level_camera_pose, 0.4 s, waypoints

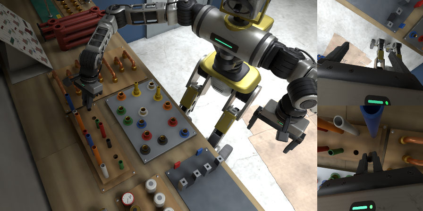R -263 810 597, -19 95 -24, -79 0 61, 14. L 357 639 361, 0 100 0, -75 0 66, 110. Base. Camera 1682, 3 81 59, 100 -4 0
R434702399481595476421500561014 L589660340500600500425500566110 B500500500

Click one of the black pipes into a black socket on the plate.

R442690396481595476421500561000
